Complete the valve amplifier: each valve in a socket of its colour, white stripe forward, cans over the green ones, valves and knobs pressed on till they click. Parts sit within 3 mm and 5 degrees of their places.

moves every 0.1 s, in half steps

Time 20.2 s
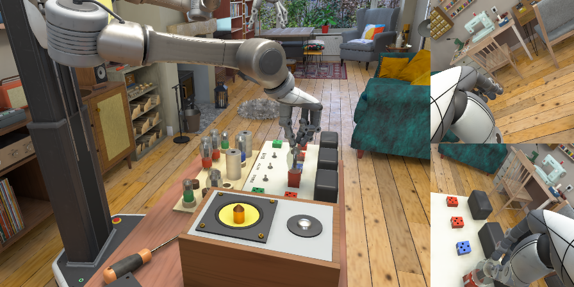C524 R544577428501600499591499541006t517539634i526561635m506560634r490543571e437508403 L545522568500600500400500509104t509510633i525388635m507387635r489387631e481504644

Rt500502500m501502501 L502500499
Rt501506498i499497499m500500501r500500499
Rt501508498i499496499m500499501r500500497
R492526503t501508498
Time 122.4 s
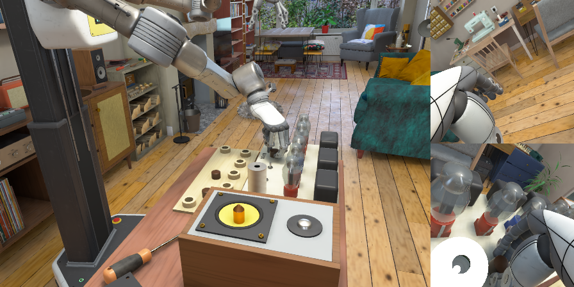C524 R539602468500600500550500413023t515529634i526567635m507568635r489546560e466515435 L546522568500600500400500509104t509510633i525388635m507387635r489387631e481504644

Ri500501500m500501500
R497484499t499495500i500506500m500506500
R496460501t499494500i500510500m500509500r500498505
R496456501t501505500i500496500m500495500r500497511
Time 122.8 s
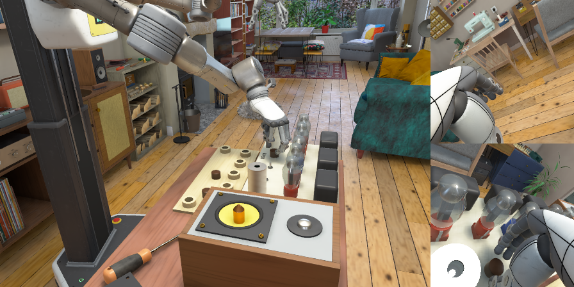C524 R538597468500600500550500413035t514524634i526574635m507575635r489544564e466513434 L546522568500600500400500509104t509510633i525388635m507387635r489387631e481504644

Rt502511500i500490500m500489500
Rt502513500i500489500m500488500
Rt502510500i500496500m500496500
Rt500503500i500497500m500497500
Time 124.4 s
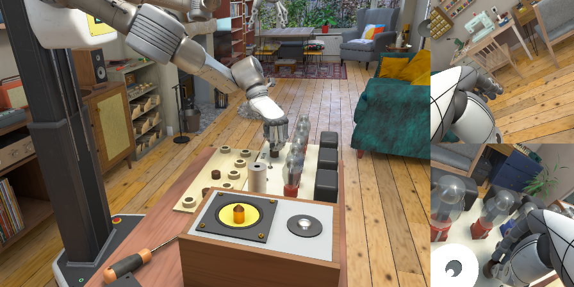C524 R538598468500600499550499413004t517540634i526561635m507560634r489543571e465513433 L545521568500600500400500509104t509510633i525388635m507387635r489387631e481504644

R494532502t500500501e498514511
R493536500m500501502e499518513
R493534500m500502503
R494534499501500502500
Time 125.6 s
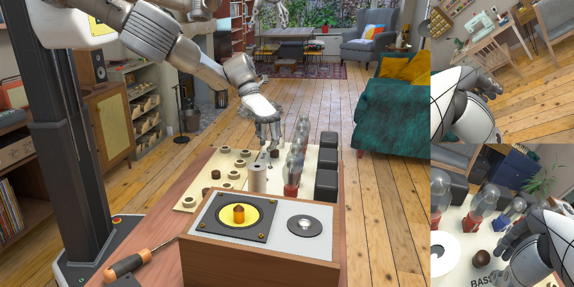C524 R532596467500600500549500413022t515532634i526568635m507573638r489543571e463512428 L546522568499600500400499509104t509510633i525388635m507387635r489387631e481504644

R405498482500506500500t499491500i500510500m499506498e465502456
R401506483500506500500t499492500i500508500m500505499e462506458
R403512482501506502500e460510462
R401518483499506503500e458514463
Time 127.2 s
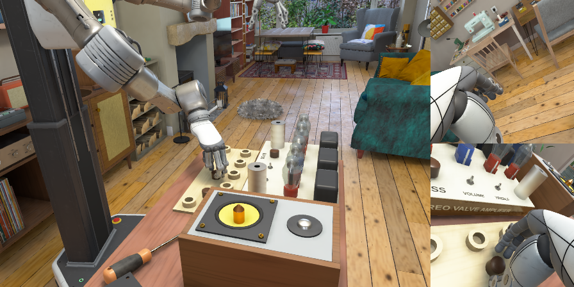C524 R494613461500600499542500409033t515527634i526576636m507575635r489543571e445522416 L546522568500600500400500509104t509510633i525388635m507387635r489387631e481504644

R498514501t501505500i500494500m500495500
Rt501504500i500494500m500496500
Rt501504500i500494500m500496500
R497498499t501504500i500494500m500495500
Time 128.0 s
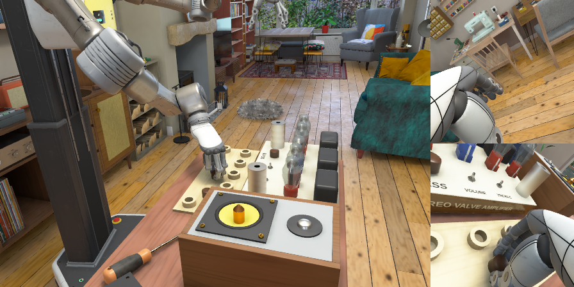C524 R494614461500600500542500409020t515532634i526568636m507569635r489543570e445523416 L546522568500600500400500509104t509510633i525388635m507387635r489387631e481504644

Rt502523493i498489496m499491496r500500497
Rt502522493i498488496m500490496r500500497
R498494501t502521493i498487496r500500497
R500476500t502521493r500500497
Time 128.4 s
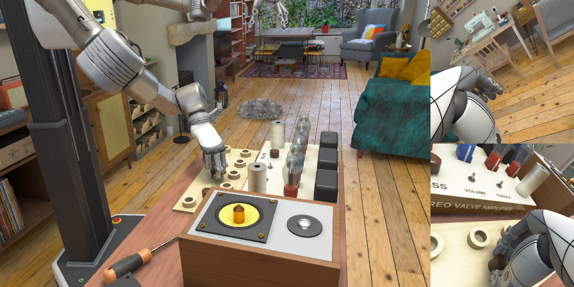C524 R494614461500600499542500409019t516533634i526568635m507568635r489543566e445523416 L546522568500600500400500509104t509510633i525388635m507387635r489387631e481504644

R503452498500502500500t502521493r500501497e509470489
R515430487500506500500t502522493r500501497e513456484
R532416476500510500500t502522493r500501497e512448479
R550424460500510500500t502522493e514446481
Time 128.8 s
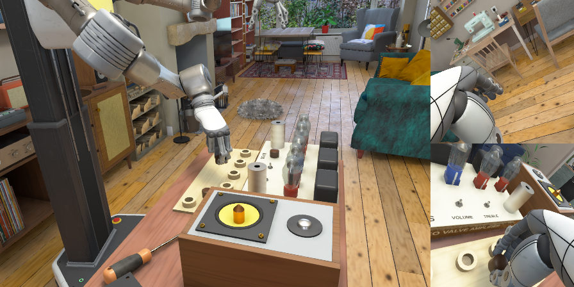C524 R499598457500600500537500407019t516533634i526567636m507568635r489545562e446515412 L546522568500600500400500509104t509510633i525388635m507387635r489387631e481504644

R569438448500510500500t502522493r500501498e515450487
R578458441500510500500t502522493e517462496
R582472436500510500500t502522493r500502499e518474505
R579484438500510500500t502522493e520482511
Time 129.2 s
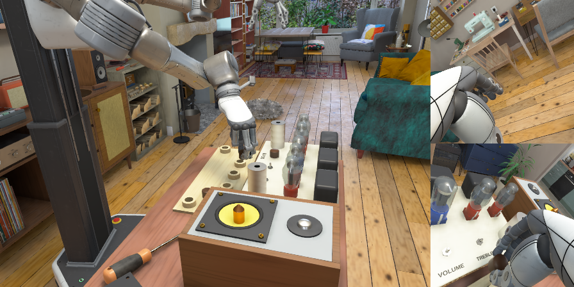C524 R516590443499600500530500405019t516532634i526567636m507568635r489546560e449506411 L546522568500600500400500509104t509510633i525388635m507387635r489387631e481504644

R574492445499510498500t502522493e524490517
R554500458t502522493
R532504473499504498500t502522493
R514504488t502522493
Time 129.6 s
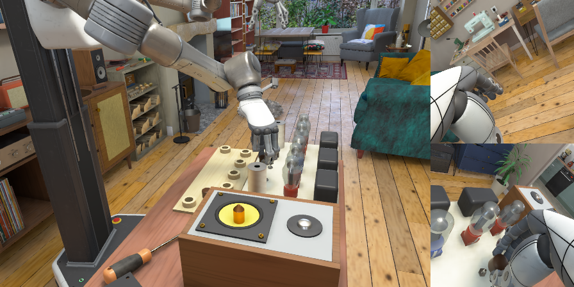C524 R527591435499600500526500403019t516532634i526567636m507568635r489547560e452505413 L546522568500600500400500509104t509510633i525388635m507387635r489387631e481504644

Rt502522493
Rt502522493m499491497
Rt502522493
Rt502522492i497488496
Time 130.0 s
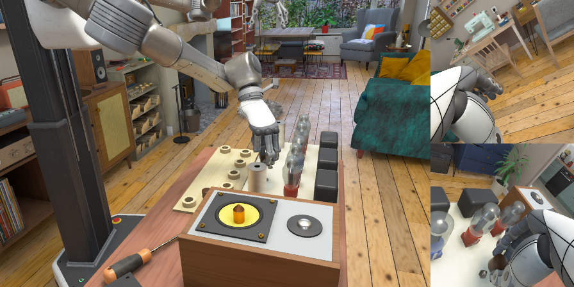C524 R527591435500600500526500403019t516532634i526567636m507568635r489547560e453505413 L546522568500600500400500509104t509510633i525388635m507387635r489387631e481504644

Rt502522492
Rt502522493
Rt502522493
Rt502522493
Rt502522493
Rt502522493
Rt502522493
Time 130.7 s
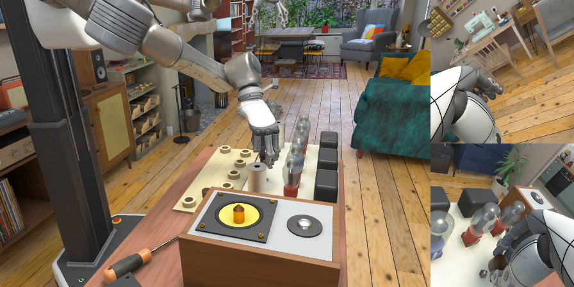C524 R527591435500600500526500403019t516533634i526568636m507568635r489547560e453505413 L546522568500600500400500509104t509510633i525388635m507387635r489387631e481504644

R497508502t502522493
R497524502t502522493
R498534501t502522493
R500532500t502522493
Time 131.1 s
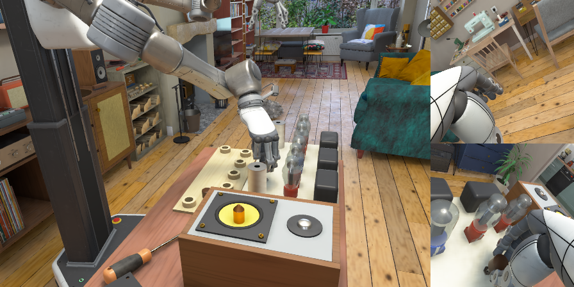C524 R527597435500600500526500403019t516533634i526568636m507568635r489547560e453508415 L546522568500600500400500509104t509510633i525388635m507387635r489387631e481504644

R498526501t502522493
R496520501t501522493
R496516501t501522493
R498516501t501522493
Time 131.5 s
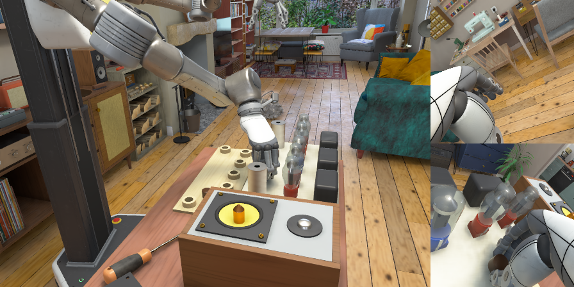C524 R527602435500600500526500403019t516532634i526568636m507568635r489547560e453511416 L546522568500600500400500509104t509510633i525388635m507387635r489387631e481504644

R498512501t501522493
R498504501t501522493
Rt501522493
Rt501522493
Rt501522493
Rt500511497i499494498m500496498
R498500501t500501500i500499500m500499500
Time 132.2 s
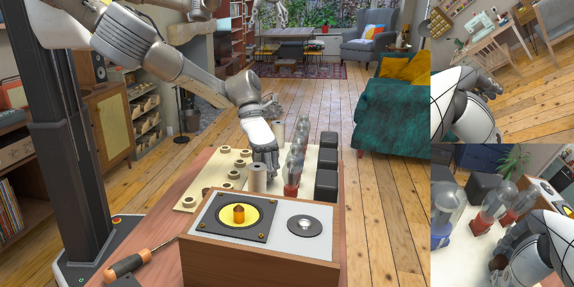C524 R527602435500600500526500403019t516533634i526568636m507568635r489547560e453512417 L546522568500600500400500509104t509510633i525388635m507387635r489387631e481504644

Rt500499500i500501500m500501500
R497498499
Rt500499500i500501500m500501500
Ri500501500m500501500
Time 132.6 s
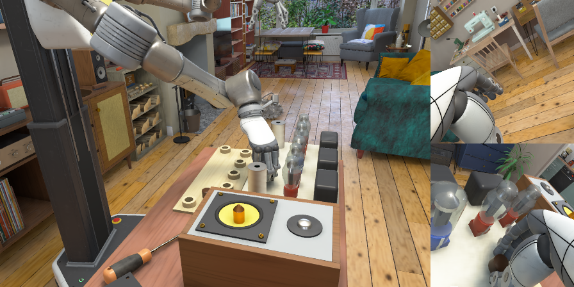C524 R527602435500600500526500403023t515530634i526569636m507570635r489547560e453512417 L546522568500600500400500509104t509510633i525388635m507387635r489387631e481504644

R498484501t499496500i500505500m500505500e508488502
R497460499t499493500i500508500m500507500r500498505
R497456499t501505500i500494500m500495500r500497511
Rt502511500i500488500m500489500r500497510
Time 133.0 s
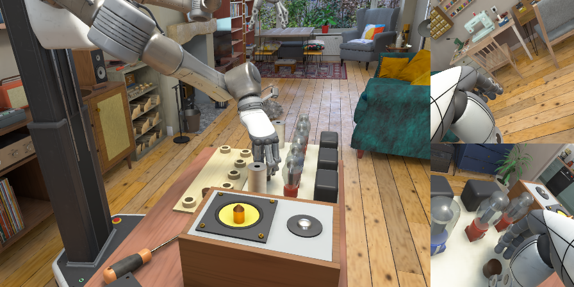C524 R527597435500600500526500403031t515527635i526574636m507574635r489544566e453508415 L546522568500600500400500509104t509510633i525388635m507387635r489387631e481504644

Rt502514500i500487499m500488500
Rt501505500i500495499m500496500
Rt501504500i500498500m500496500
Rt501511496i499493498m500494497r500500499
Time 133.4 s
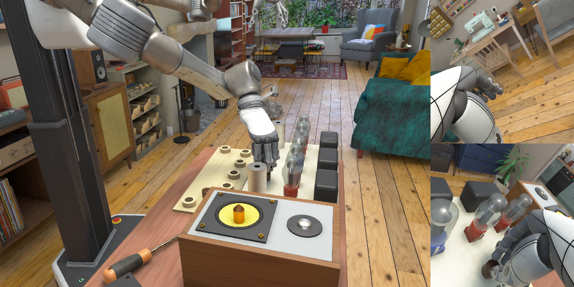C524 R527596435500600500526500403008t517538635i526562635m507563635r489543571e453508415 L546522568500600500400500509104t509510633i525388635m507387635r489387631e481504644

Rt500501500i500499500m500499500r500501500
Rt500498501m500500501
Rr500500501
hold
R498500501
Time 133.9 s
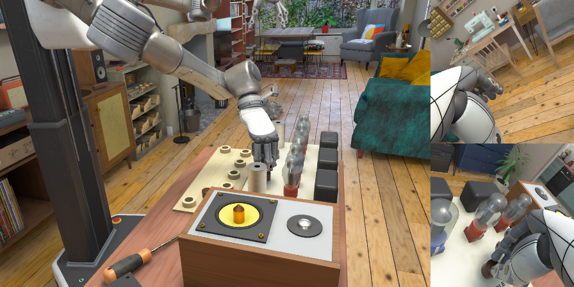C524 R527596435500600500526500403004t517540635i526561635m507560636r489544572e453508415 L546522568500600500400500509104t509510633i525388635m507387635r489387631e481504644

R498502501
R497506502
R497512502
R496516501
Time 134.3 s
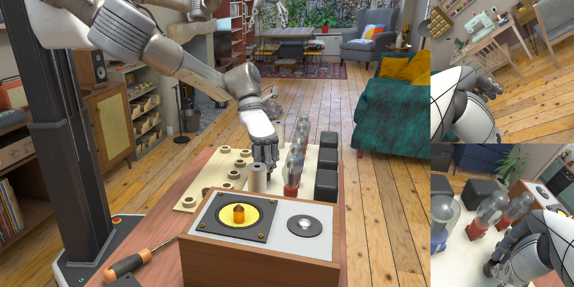C524 R527598435500600500526500403004t517540635i526561635m507559635r489543572e453509415 L546522568500600500400500509104t509510633i525388635m507387635r489387631e481504644

R494518502m500501500
R492524503m500502501
R492532503m500503502
R492534503
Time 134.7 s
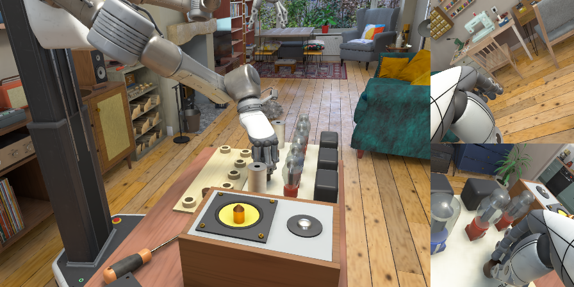C524 R527599435501600499526499403005t517539635i526562636m507559633r489543572e453510416 L545522568500600500400500509104t509510633i525388635m507387635r489387631e481504644

Rt500501500i499499500m500503504
R492532503t500502500
Rt500502499m501504505
hold
R492520503t500498499i500503500m501509506
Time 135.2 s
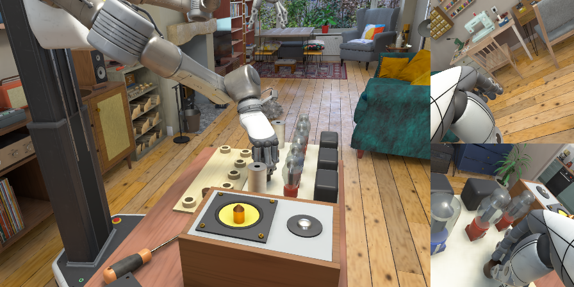C524 R527599435501600499526499403005t517539635i525561636m507559633r489543572e453510416 L545522568500600500400500509104t509510633i525388635m507387635r489387631e481504643

R495500503t500498499i500504499m501511506e503494501
R497478502t500497499i500504499m501512506e504482495
R498456501t499494500i500506500m500516505e499474488
R496446501500490500500t499492501i500508501m500510500e495468482
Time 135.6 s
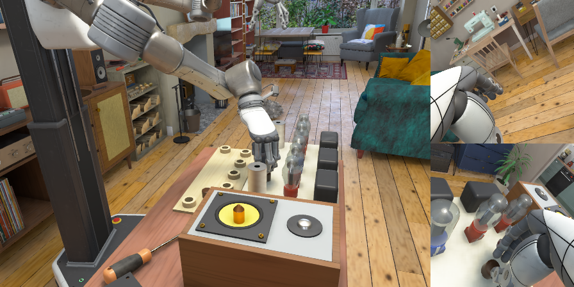C524 R527595435500600500526500403017t516536633i525566635m507572639r489543572e453507414 L547522568499600500400499509104t509510633i525388635m507387635r489387631e481504644

R489452502500476500500t498490501i500509501m499505497e489466476
R484466501500466500500t498489500i500510500m500505497
R483476500500464500500
R480484499500462500500
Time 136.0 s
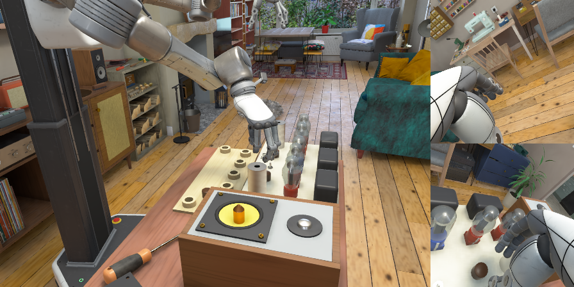C524 R525587435500600499544499410037t514524634i525577636m507578636r489543572e448500408 L546522568500600500400500509104t509510633i525388635m507387635r489387631e481504644

R476488500501462502500
R471490500503464501500
R470492502502464499500
R470494502500462500500e471478476
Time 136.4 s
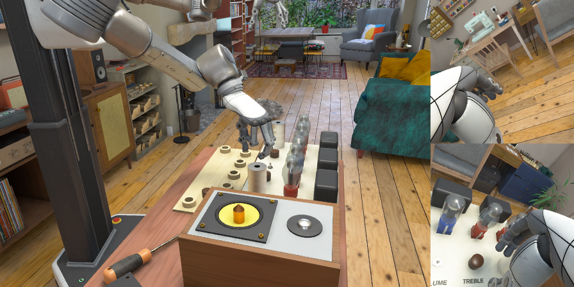C524 R519585435500600500569500428042t514522634i525579635m507580636r489543572e440496401 L546522568500600500400500509104t509510633i525388635m507387635r489387631e481504644

R471496500500462500500
R474496501502464499500
R472498502503464501500
R471498500501464502500
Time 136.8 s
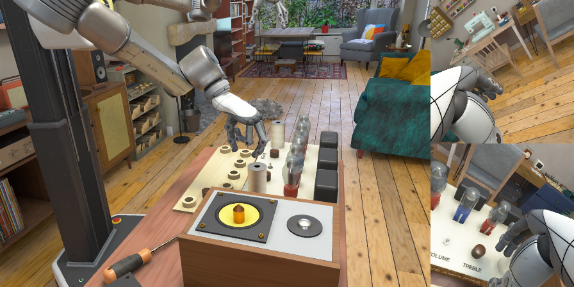C524 R514584435500600499585500447042t514522634i525579635m507580636r489543572e432491396 L546522568500600500400500509104t509510633i525388635m507387635r489387631e481504644

R471498500500464500500
R471500500502464499500
R470502502502462499500e474482487
R471502500500462500500
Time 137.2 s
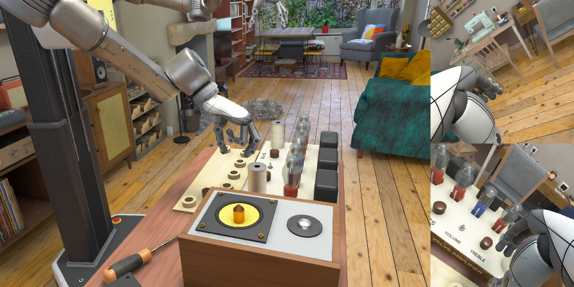C524 R507585436500600499597500477042t514522634i525579635m507580636r489543572e425487392 L546522568500600500400500509104t509510633i525388635m507387635r489387631e481504644

R472502502500464500500
R472504502501464502500
R472504502503464501500
R474506501502464499500
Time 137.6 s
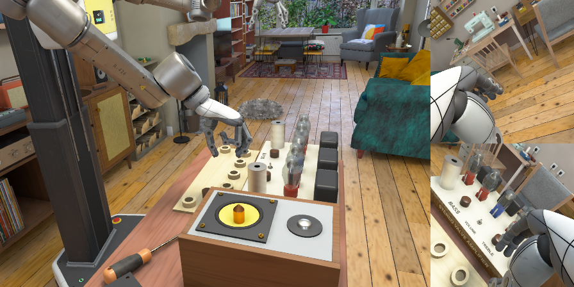C524 R502586436500600500600500504042t514522634i525579635m507580636r489543572e419484390 L546522568500600500400500509104t509510633i525388635m507387635r489387631e481504644

R473506499500464500500
R474508501501464502500
R474512501501462502500
R476514500500462500500
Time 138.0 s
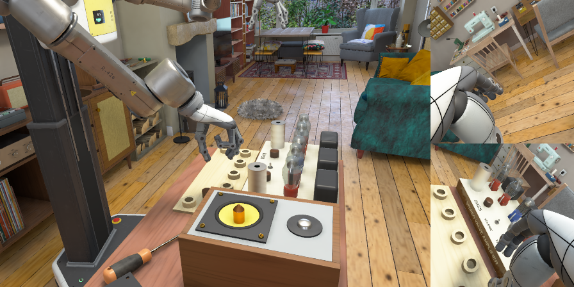C524 R496588436500600499595501532042t514522634i525579635m507580636r489543572e416483388 L546522567500600500400500509104t509510633i525388635m507387635r489387631e481504644

R477514501502464499500
R480516502500464500500
R481518504500464500500
R482518502501464502500
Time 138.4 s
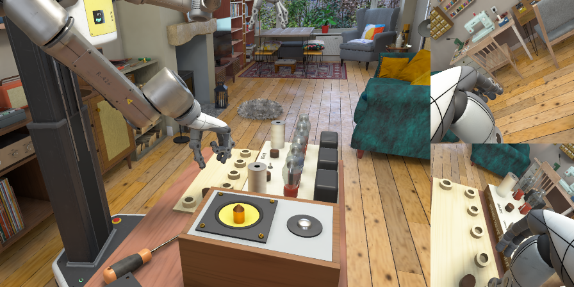C524 R492592436500600499582500557042t514522634i525579635m507580636r489543572e416483388 L546522567500600500400500509104t509510633i525388635m507387635r489387631e481504644

R484520501501462502500
R487522502500464500500
R487522502500464500500
R488524501500464500500
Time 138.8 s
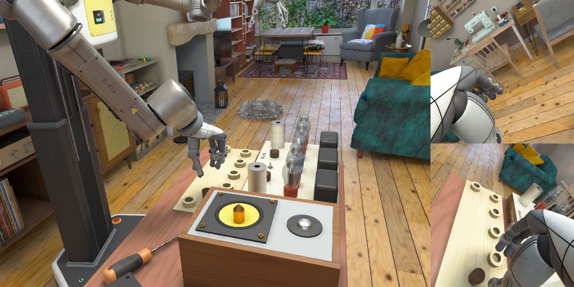C524 R489597436500600500563500578042t514522634i525579635m507580636r489543572e420485390 L546522567500600500400500509104t509510633i525388635m507387635r489387631e481504644

R493524500500464500500e528522512
R494524502500464500500
R494524502498462501500
R497524502498466501500
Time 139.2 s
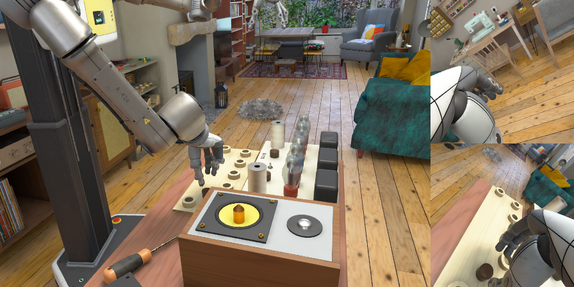C524 R488603436500600500539500592042t514522634i525579635m507580636r489543572e426489392 L546522567500600500400500509104t509510633i525388635m507387635r489387631e481504644

R497524502501474502500
R497518502500484500500
hold
R498498501500498500500
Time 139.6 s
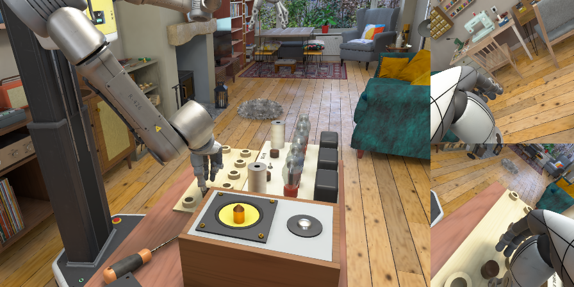C524 R488607436500600500526500596042t514522634i525579635m507580636r489543572e429492394 L546522567500600500400500509104t509510633i525388635m507387635r489387631e481504644

hold
R499498503
R499508503
R499522503
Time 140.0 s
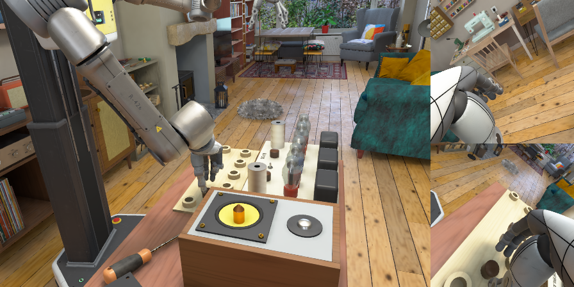C524 R488608436500600500526500597042t514522634i525579635m507580636r489543572e430493395 L546522568500600500400500509104t509510633i525388635m507387635r489387631e481504644

R498530504t501504500i500497500m500496499
R497530502t501505500i500495500m500494499
R498520501i500495500m500495500
R497508502t501503500i500495500m500496500
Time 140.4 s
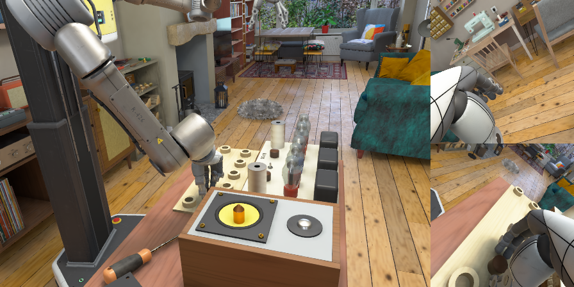C524 R488614436500600500526500597033t515526634i525576635m507575635r489543572e431499396 L546522567500600500400500509104t509510633i525388635m507387635r489387631e481504644

Rt500503500i500495500m500496500
Ri500495500m500495500
Rt500503500i500495500m500496500
Rt500503500i500495500m500495500
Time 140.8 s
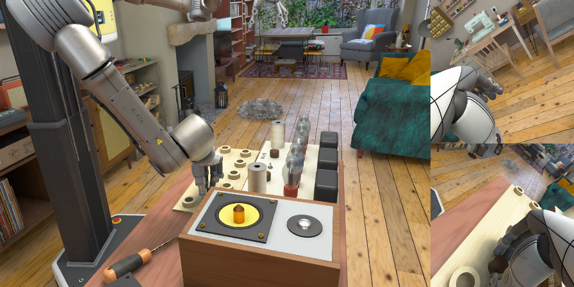C524 R488614436500600500526500597024t515529634i526569635m507570635r489543572e430499396 L546522567500600500400500509104t509510633i525388635m507387635r489387631e481504644

Rt500499500i500495500m500495500
Rt500504499i500498499m500499499r500500499
Rt501513497i499496498m499497498r500500497
Rt502522494i499493497m499494497r500500497
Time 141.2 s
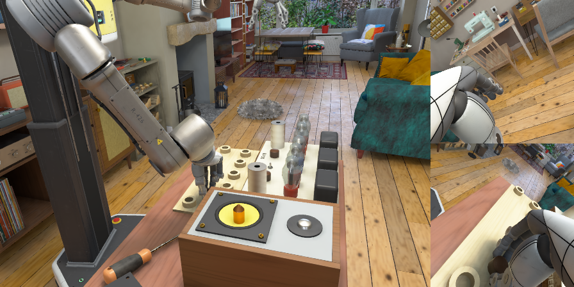C524 R488614436500600500526500597021t515530634i526567635m507568635r489544570e430499396 L546522567500600500400500509104t509510633i525388635m507387635r489387631e481504644

Rt502521494i498491497m499491496r500500497
R499488503498504501500t501519494i498489497m500490496r500500497
R501468502500510500500t501518495m500489496r500500497
R505450504500518500500t501518494m500490496r500500497
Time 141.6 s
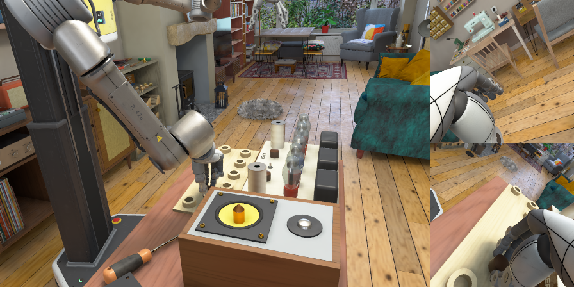C524 R488611436500600500529500596019t516532633i526566635m507568635r489544566e430496395 L546522567500600500400500509104t509510633i525388635m507387635r489387631e481504644

R510440508500528500500t501519494r500501497
R522438511500532500500t501519494r500501497
R535444515500534500500t501519494r500501497
R545452520500536500500t501519494
